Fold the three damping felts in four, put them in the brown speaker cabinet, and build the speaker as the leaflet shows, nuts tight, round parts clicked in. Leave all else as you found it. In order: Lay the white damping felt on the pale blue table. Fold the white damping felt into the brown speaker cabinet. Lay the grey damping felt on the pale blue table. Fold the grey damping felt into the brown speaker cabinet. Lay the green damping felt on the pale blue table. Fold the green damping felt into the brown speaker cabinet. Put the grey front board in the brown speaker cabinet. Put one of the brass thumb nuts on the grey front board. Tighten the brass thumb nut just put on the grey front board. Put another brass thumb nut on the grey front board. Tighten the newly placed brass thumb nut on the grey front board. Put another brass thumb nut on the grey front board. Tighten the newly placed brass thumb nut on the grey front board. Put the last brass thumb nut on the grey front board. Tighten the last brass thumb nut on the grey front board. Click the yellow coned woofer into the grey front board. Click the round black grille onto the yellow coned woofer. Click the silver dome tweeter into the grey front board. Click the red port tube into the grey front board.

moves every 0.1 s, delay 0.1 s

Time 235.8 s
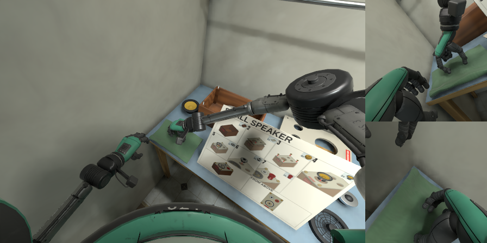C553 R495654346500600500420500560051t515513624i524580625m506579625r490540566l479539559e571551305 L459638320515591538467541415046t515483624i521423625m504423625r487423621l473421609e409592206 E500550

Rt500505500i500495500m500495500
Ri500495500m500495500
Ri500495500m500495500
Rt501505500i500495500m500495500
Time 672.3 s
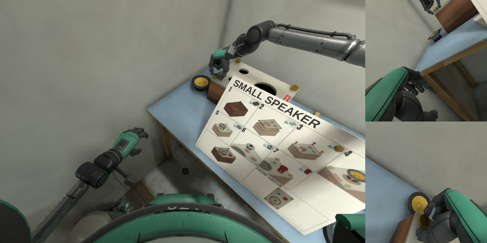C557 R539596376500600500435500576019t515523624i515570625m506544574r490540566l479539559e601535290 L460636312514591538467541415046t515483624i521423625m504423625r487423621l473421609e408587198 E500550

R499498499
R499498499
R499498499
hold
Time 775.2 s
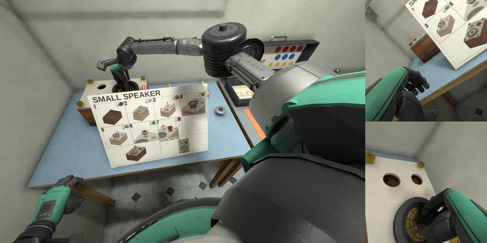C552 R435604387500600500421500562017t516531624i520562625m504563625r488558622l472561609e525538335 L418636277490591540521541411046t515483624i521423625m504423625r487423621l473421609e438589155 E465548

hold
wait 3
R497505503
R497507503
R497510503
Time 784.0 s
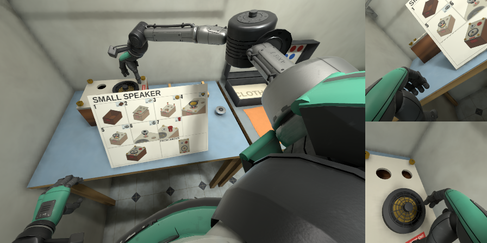C552 R449593390500600501421500562078t515500624i523592626m506594625r490540566l478539560e538533338 L418636277490591540522541411046t515483624i521423625m504423625r487423621l473421609e438589155 E465548

R539500507t500509501i500497500m500494500r500500498l501500498
R539500507t500502500i500499500m500499500r500500499l501500500
R539500507500501499500t500509500i500495500m500495499r500500498l500500499e543496494
R539501507t500497499i500501500m500502500r500500501l500500501e542496492
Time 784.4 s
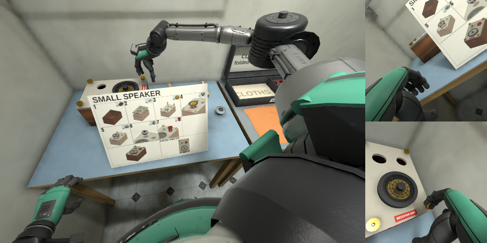C552 R465593392500600500422500563071t515505625i523591626m506590625r490540565l479539559e553533338 L418636277490591540522541411046t515483624i521423625m504423625r487423621l473421609e438589155 E465548

R539502506e541497490
R539504504499501500500i500502500e541500488
R539505503e541504486
R539508502499501499500e540505484
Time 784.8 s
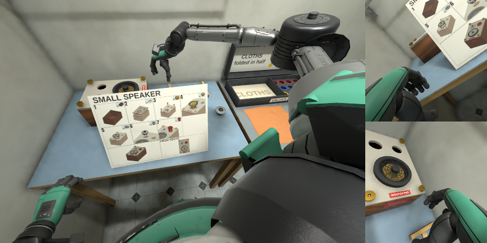C552 R482593394499600500423500564074t515503624i523592626m506591625r490540566l479539560e567532335 L418636277490591540521541411046t515483624i521423625m504423625r487423621l473421609e438589155 E465548

R539509501499501499500e538505483
R538509501e536503482
R539510500500501500500
R539509500500502500500
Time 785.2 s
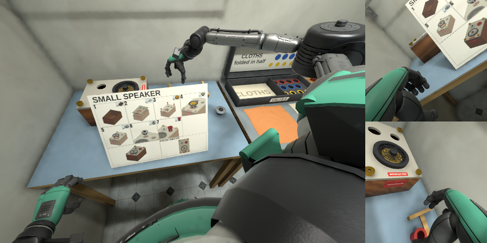C552 R497596395500600500424500565074t515502624i523591626m506591625r490540566l479539560e579534330 L418636277490591540522541411046t515483624i521423625m504423625r487423621l473421609e438589155 E465548

R539509500
R539509501
R538509501500501499500
R538509500
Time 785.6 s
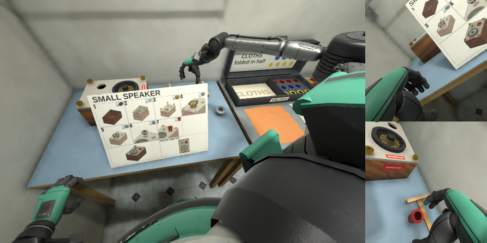C552 R516599395500600500425500566074t515502624i523591626m506591625r490540566l479539560e590535324 L418636277490591540521541411046t515483624i521423625m504423625r487423621l473421609e438589155 E465548

R537511498499501499500
R535513496499501500500
R532516494500502500500
R529518492
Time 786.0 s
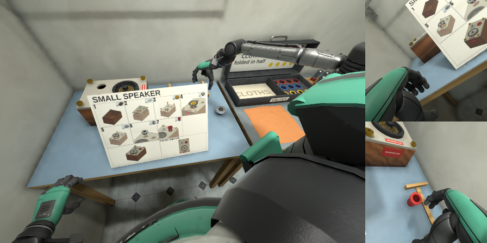C552 R532603394500600500426500567074t515502624i523591626m506591625r490540566l479539560e598536317 L418636277490591540521541411046t515483624i521423625m504423625r487423621l473421609e438589155 E465548

R527519490
R526520489499501500500
R526520489
R526520489
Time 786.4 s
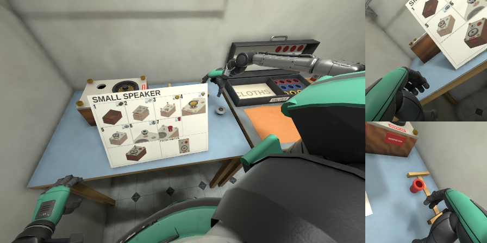C552 R544611390500600500427500569074t515502624i523591626m506591625r490540566l479539560e603537310 L418636277490591540521541411046t515483624i521423625m504423625r487423621l473421609e438589155 E465548

R526520490500501500500
R526520490
R522520491500501499500
R517519492
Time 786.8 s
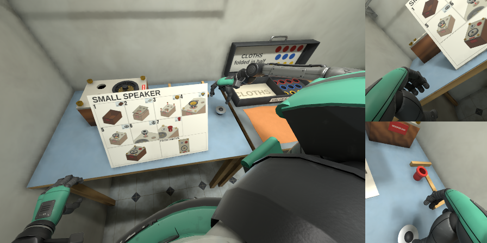C552 R555619386500600500428500570074t515502624i523591626m506591625r490540566l479539560e607537305 L418636277490591540521541411046t515483624i521423625m504423625r487423621l473421609e438589155 E465548

R510518495
R504517497
R499514499
R498510500
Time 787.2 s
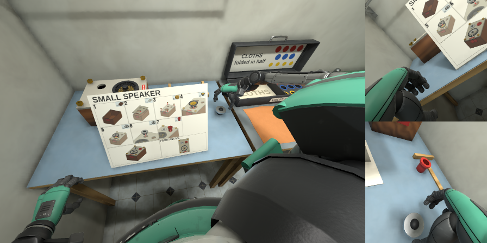C552 R560625385500600500428500570074t515502624i523591626m506591625r490540566l479539560e608537304 L418636277490591540521541411046t515483624i521423625m504423625r487423621l473421609e438589155 E465548

R498506500
hold
hold
hold
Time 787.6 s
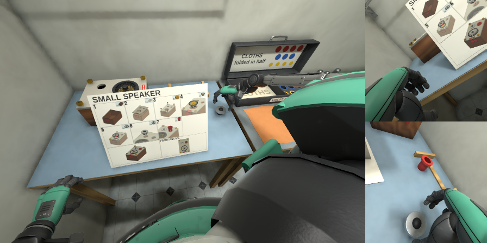C552 R560628385500600500428500570074t515502624i523591626m506591625r490540566l479539560e607537305 L418636277490591540522541411046t515483624i521423625m504423625r487423621l473421609e438589155 E465548

hold
hold
R497499498
hold
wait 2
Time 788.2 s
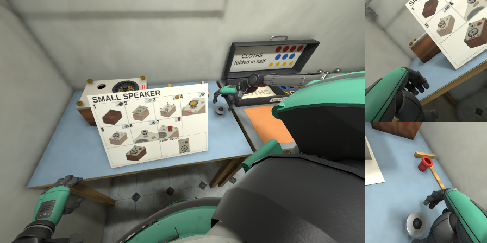C552 R559628384500600500428500570074t515502624i523591626m506591625r490540566l479539560e607537305 L418636277490591540522541411046t515483624i521423625m504423625r487423621l473421609e438589155 E465548

R498502499t500503500i500499500m500498500
R499504500t500504501i501500500m500499500
R499507500500501500500t500511501i500497500m500496500r500500499l500500499
R499509500t500501500i500501500m500499500r499500500l500499500
R498511500t500506500i499497500m500496500r500500499l500500499
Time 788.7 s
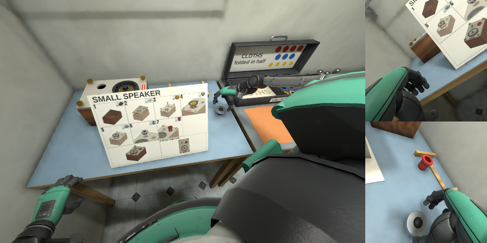C552 R560629384500600500429500570068t515507625i524591626m506590625r490540566l479539560e607537305 L418636277490591540522541411046t515483624i521423625m504423625r487423621l473421609e438589155 E465548

R498510500t500496500i500498500m501500500r500500501l500500501
R498509499t500496500
R497507499m500501500
R497506500
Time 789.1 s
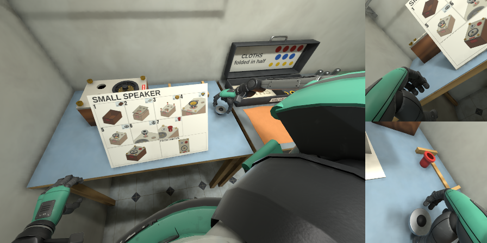C552 R560634384500600500429500570067t515506625i524588626m507588625r490540566l478539560e606538307 L418636277490591540522541411046t515483624i521423625m504423625r487423621l473421609e438589155 E465548

R498506499499500500500
R498504499l501500499
R497502500
hold
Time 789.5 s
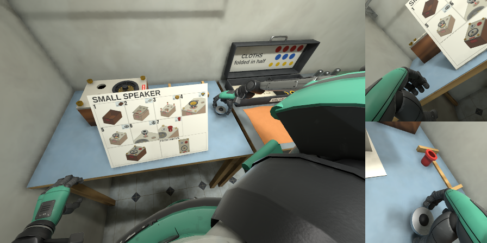C552 R560636384500600499429500570068t515505625i524588626m506588625r490540567l479539560e605538308 L418636277490591540522541411046t515483624i521423625m504423625r487423621l473421609e438589155 E465548

R497500499
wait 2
Rt500501500i500498500m500497500
Rt500507500i500493500m500492500
Rt500510500i500489500m500488500
Rt500510500i500489500m500488500
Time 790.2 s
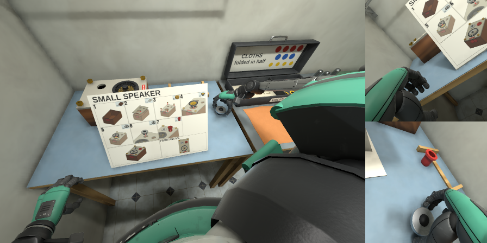C552 R560636384500600499429500570063t515507625i524585626m506585625r490540567l479539559e605538309 L418636277490591540522541411046t515483624i521423625m504423625r487423621l473421609e438589155 E465548

Rt500510500i500494500m500501500
Rt500504499i500498499m500498499r500500499
Rt501517498i499493499m500492498r500500497l500500498
Rt503527495i498486498m500484496l500500497
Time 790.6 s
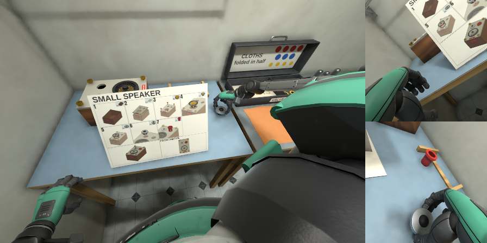C552 R560636384500600499429500570052t515512625i524579626m506580626r490540566l479539559e605538309 L418636277490591540522541411046t515483624i521423625m504423625r487423621l473421609e438589155 E465548

Rt503530493i498484497m500484495r500500497
Rt503533492i498482497m499482495r500500497l501501497
Rr500500497
Rr500500497l501501498
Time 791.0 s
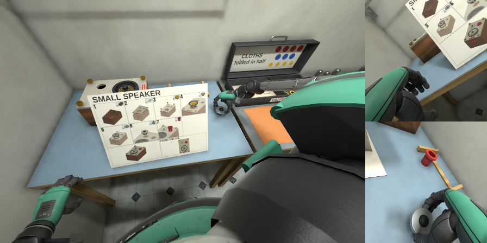C552 R560636384500600499429500570049t515513624i524577625m506578625r490540562l479539556e605538309 L418636277490591540522541411046t515483624i521423625m504423625r487423621l473421609e438589155 E465548

Rr500500497l500500498
hold
R498498499t502533492r500501497l500500498
R498496499
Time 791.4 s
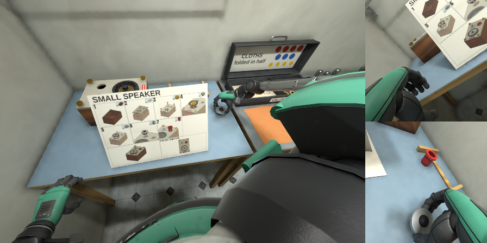C552 R560636384500600499429500570049t515513625i524577626m505577625r490540559l479540553e605538309 L418636277490591540522541411046t515483624i521423625m504423625r487423621l473421609e438589155 E465548

R498493500
R497491500501500500500r499501499l500501499
R498487500
R498483499e508499486
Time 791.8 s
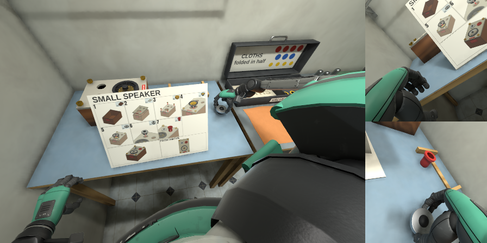C552 R560634385500600500429500570049t515513625i524577626m505577625r490541557l479540552e605538307 L418636277490591540522541411046t515483624i521423625m504423625r487423621l473421609e438589155 E465548

R497479500m501483495r500502499l500501499e509500484
R496478500
R492477501500501499500
R488476502
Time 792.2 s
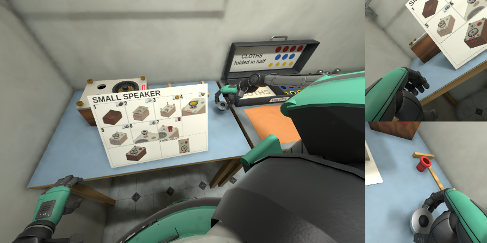C552 R560626385499600501429499570049t515513625i524577626m506577625r490543556l478542551e608538304 L418636277490591540521541411046t515483624i521423625m504423625r487423621l473421609e438589155 E465548

R482477504
R478479505500501500500
R474480507
R471481507500502500500
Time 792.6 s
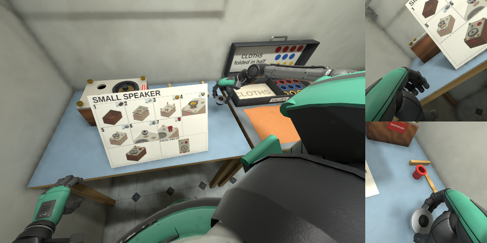C552 R554617386500600501430500571049t515513625i524577626m506577625r490543556l478542550e608537303 L418636277490591540522541411046t515483624i521423625m504423625r487423621l473421609e438589155 E465548

R470481508
R471481508
R471481507500501500500
R471482506500502500500
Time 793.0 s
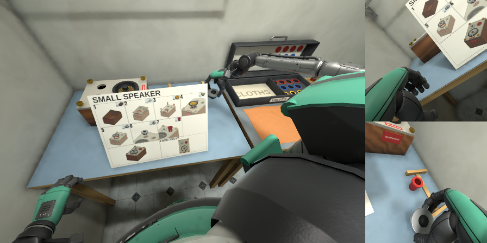C552 R543608389500600501431500573049t515513625i524577626m506577625r490543556l478542550e605537308 L418636277490591540522541411046t515483624i521423625m504423625r487423621l473421609e438589155 E465548

R470483506
R468485504500501500500
R465488501500501500500
R463492498500501500500
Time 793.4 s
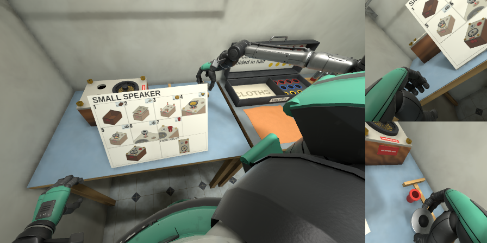C552 R531601391500600500433500574049t515513625i524577626m506577625r490543556l478542550e601536313 L418636277490591540522541411046t515483624i521423625m504423625r487423621l473421609e438589155 E465548

R462494496
R460496495500501500500
R459497494
R459497494
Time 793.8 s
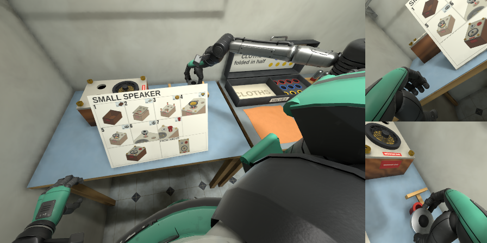C552 R516598389500600500434500575049t515513625i524577626m506577625r490543556l478542550e595536320 L418636277490591540522541411046t515483624i521423625m504423625r487423621l473421609e438589155 E465548

R460497494e487496511
R460497494501501500500
R460496494
R459497494500501500500
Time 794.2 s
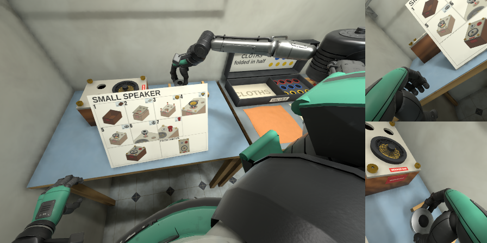C552 R500596387500600501434499575049t515513625i524577626m506577625r490543556l478542550e586535326 L418636277490591540522541411046t515483624i521423625m504423625r487423621l473421609e438589155 E465548

R459497494
R460497494
R464497495500501500500
R469497496
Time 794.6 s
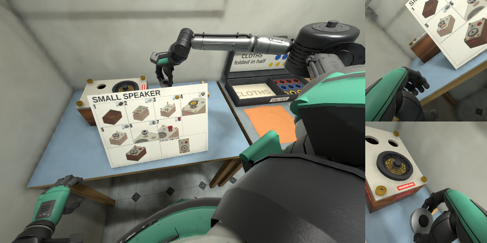C552 R484594383500600500435500576049t515513625i524577626m506577625r490543556l478542550e575534332 L418636277490591540521541411046t515483624i521423625m504423625r487423621l473421609e438589155 E465548

R477498497
R485499498e500496500
R492501499
hold
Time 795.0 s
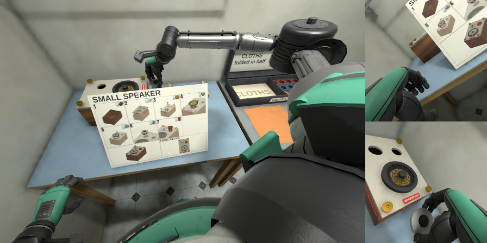C552 R475593382500600500436500577049t515513625i524577626m506577625r490543556l478542550e567534335 L418636277490591540522541411046t515483624i521423625m504423625r487423621l473421609e438589155 E465548

hold
R499501501
hold
Rt501533492
R499502501
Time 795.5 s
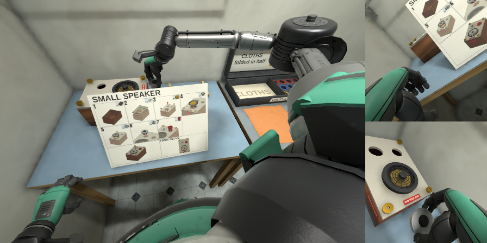C552 R474593382500600500436500576049t515513625i524577626m506577625r490543556l478542550e567533335 L418636277490591540522541411046t515483624i521423625m504423625r487423621l473421609e438589155 E465548

R499502502
hold
hold
hold
B502500504
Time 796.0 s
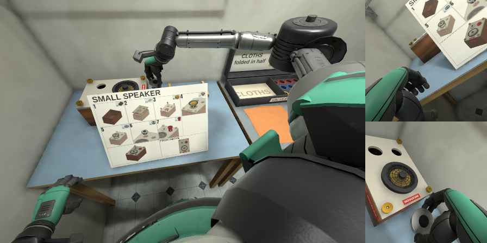C552 R474593382500600500436500577049t514513625i524577626m506577625r490543556l478542550e567533335 L418636277490591540521541411046t515483624i521423625m504423625r487423621l473421609e438589154 E465548

B507501517
B514503535
R496502502500500499500 B521505551
B527507562
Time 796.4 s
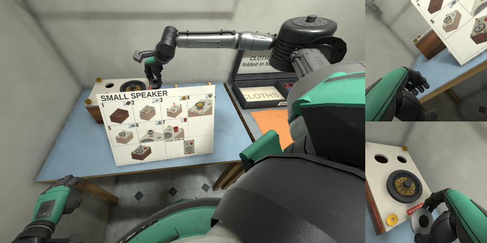C552 R474593382499600500436499576049t514513625i524577626m506577625r490543556l478542550e568534334 L417635277490591540521541411046t515483624i521423625m504423625r487423621l473421609e436589156 E465548

Rt504533492 B529507568
B528507568
B524506561
B520505549
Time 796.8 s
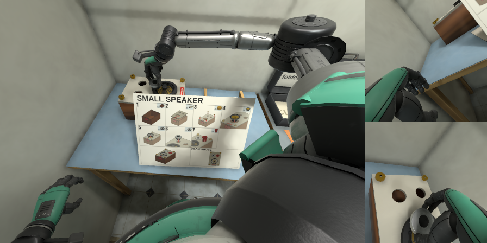C552 R474594382500600500436500577049t515513625i524577626m506577625r490543556l478542550e570533332 L418636276490591539522541411046t515483624i521423625m504423625r487423621l473421609e438589154 E465548

B515502534
B507501515
hold
hold
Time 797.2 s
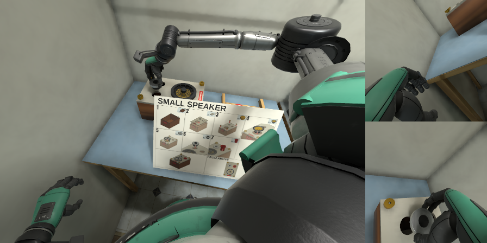C553 R476594380501600500436500577049t515513625i524577626m506577625r490543556l478542550e571533332 L420636274490591539522540411046t515483624i521423625m504423625r487423621l473421609e442588150 E465548

hold
hold
hold
hold
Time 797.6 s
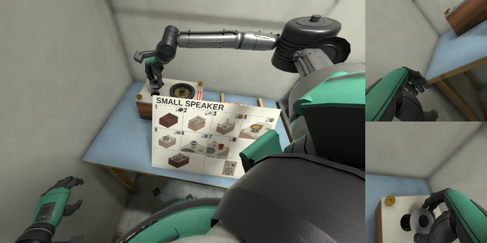C552 R476593380500600500436500577049t515513625i524577626m506577625r490543556l478542550e570533332 L420636275490591540522541411046t515483624i521423625m504423625r487423621l473421609e441588151 E465548

hold
hold
R499501498
R498504498
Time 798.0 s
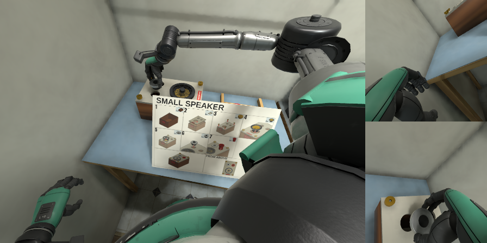C552 R476593380500600500436500577049t515513625i524577626m506577625r490543556l478542550e570533332 L419636275490591540521541411046t515483624i521423625m504423625r487423621l473421609e441588151 E465548

R496507497
R495509496
R496510496
R497511497
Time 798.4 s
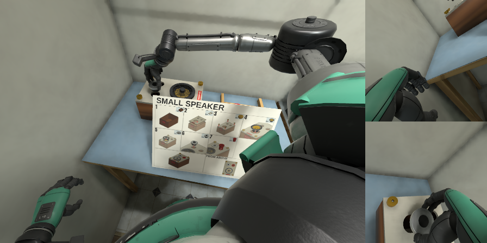C552 R474596379500600500436500577049t515513625i524577626m506577625r490543556l478542550e569534333 L420636275490591540521541411046t515483624i521423625m504423625r487423621l473421609e441588151 E465548

R497511497
R498511498
R499509498
R500506498
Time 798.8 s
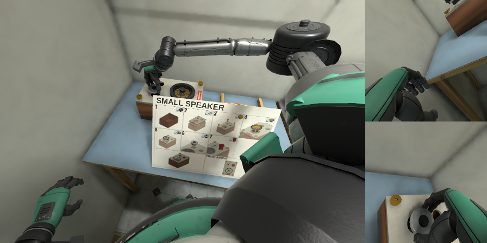C552 R474600379500600500436500577049t515513625i524577626m506577625r490543556l478542550e568536333 L419636275490591540521541411046t515483624i521423625m504423625r487423621l473421609e441588151 E465548

hold
hold
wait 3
R500499497
R500499496
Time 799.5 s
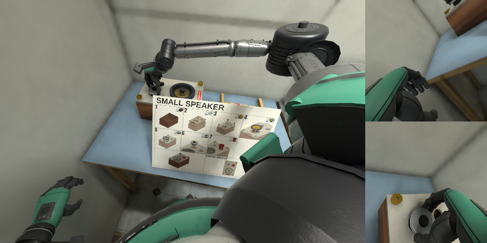C552 R474602379500600500436500577049t515513625i524577626m506577625r490543556l478542550e568536333 L419636275490591540521541411046t515483624i521423625m504423625r487423621l473421609e441588151 E465548

hold
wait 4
R499502499
R499503499
R499504499
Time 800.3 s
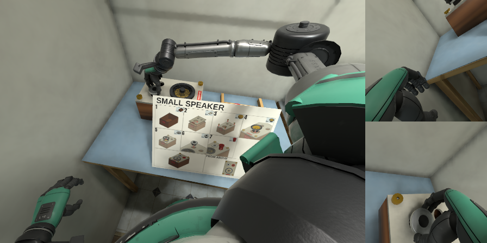C552 R474602379500600500436500577049t515513625i524577626m506577625r490543556l478542550e568536333 L419636275490591540521541411046t515483624i521423625m504423625r487423621l473421609e441588151 E465548

R500505499
R500505498
R500505498
R500505498
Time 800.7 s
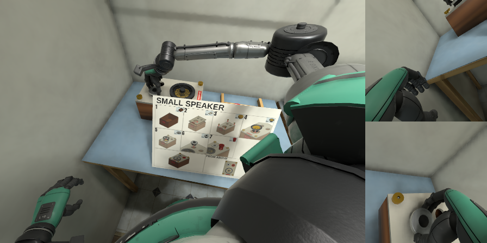C552 R474604379500600500436500577049t515513625i524577626m506577625r490543556l478542550e567537333 L420636275490591540521541411046t515483624i521423625m504423625r487423621l473421609e441588151 E465548

R500499498
hold
hold
hold
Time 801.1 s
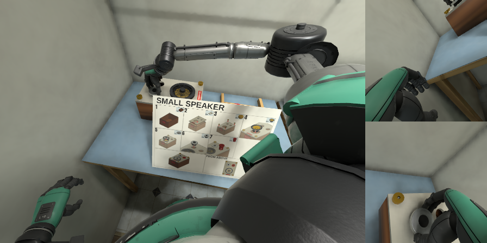C552 R473604379500600500436500577049t515513625i524577626m506577625r490543556l478542550e567537333 L420636275490591540522541411046t515483624i521423625m504423625r487423621l473421609e441588151 E465548

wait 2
R500500498
hold
R500501499
R499503499500499501500
R499504499i498483496m499484496
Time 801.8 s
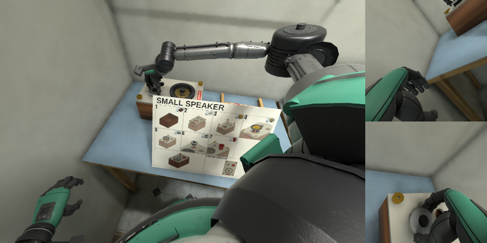C552 R473604379500600500436500577049t515513625i524577626m506577625r490543556l478542550e567537333 L420636275490591540521541411046t515483624i521423625m504423625r487423621l473421609e441588151 E465548

R500504499
R499505499
R499505499
R500505498
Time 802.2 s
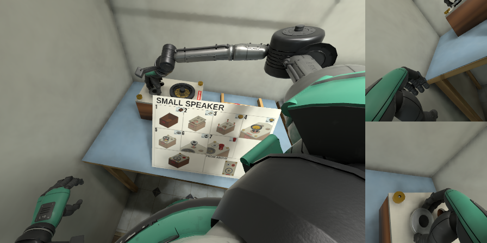C552 R473606379499600500435499576049t515513625i524577625m506577625r490543556l478542550e567538333 L419636275490591540521541411046t515483624i521423625m504423625r487423621l473421609e441588151 E465548

R500505498
R500505498
R500505498
R500505498
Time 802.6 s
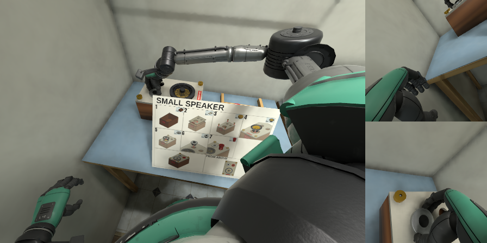C552 R473607379499600500435499576049t515513625i524577625m505577625r490543556l478542550e567539333 L419636275490591540521541411046t515483624i521423625m504423625r487423621l473421609e441588151 E465548

R500500499
hold
hold
hold
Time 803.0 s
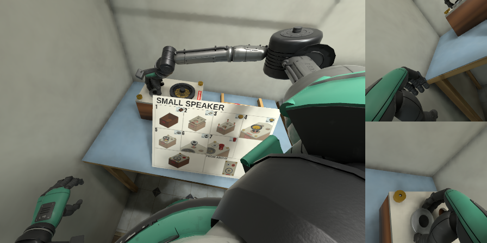C552 R473607379499600500435500576049t515513625i524577625m505577625r490543556l478542550e567539333 L420636275490591540522541411046t515483624i521423625m504423625r487423621l473421609e441588151 E465548

hold
R499500498
R499501498
R499503498
R500506498t501532492
R500509498
R500510498
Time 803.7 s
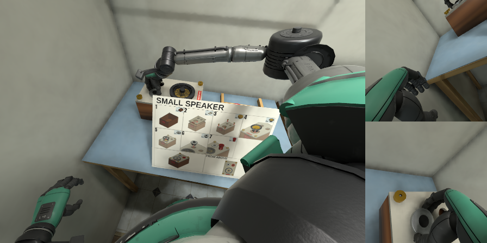C552 R473607379499600500435499576049t515513624i524577625m505577625r490543556l478542550e567539333 L419636275490591540521541411046t515483624i521423625m504423625r487423621l473421609e441588151 E465548

R500511498
R500512498 L499501500
R501513498
Rt503533493m501483496
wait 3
